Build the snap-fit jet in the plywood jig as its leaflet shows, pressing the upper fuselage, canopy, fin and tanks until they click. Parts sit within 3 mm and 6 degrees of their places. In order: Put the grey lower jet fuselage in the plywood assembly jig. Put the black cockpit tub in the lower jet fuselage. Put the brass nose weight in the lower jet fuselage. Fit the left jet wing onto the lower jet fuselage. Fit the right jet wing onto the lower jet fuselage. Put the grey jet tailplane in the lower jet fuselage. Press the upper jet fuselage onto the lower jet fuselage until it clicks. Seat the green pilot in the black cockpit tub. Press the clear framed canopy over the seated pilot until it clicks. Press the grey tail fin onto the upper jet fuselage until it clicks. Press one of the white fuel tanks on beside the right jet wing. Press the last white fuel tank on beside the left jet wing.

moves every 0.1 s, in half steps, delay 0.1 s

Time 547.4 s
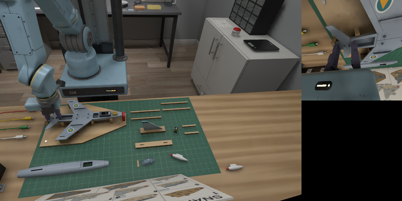C544 R419637360500600502599499514030e421508384

R506470479508518499500
R511472461515534502533
R517480446523548499500
R519488441527556498500
R519496435528560495500
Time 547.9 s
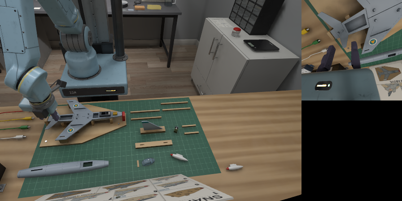C544 R422630351503599515599499485050e424508385

R522500436527558492500
R524502436525560488500
R523502434522560485500
R524506431522560483500
R526508431519560479500
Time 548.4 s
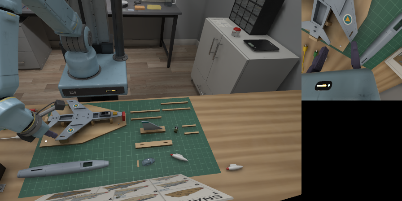C544 R428630333526592530576500435063e424519370

R526510431516560478500
R526512431516560476500
R524516431511558476500
R523520434507554475500
R516528451504540480500
